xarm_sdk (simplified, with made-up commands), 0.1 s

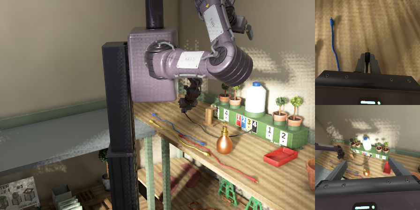R 364 -24 622, 43 75 -50, 83 -55 -10, 110. L 224 678 68, -21 61 -76, 97 24 -8, 12. Base. Camera 49 -1255 758, 0 95 -32, 100 -1 -4
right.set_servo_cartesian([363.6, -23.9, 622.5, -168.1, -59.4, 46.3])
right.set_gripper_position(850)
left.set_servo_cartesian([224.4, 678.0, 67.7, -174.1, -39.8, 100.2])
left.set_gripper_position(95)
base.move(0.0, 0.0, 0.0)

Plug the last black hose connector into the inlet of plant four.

right.set_servo_cartesian([363.5, -24.2, 622.5, -168.1, -59.5, 46.3])
left.set_servo_cartesian([231.0, 643.2, 83.7, -168.3, -39.6, 88.5])
left.set_gripper_position(0)
base.move(0.0, -0.1, 0.0)
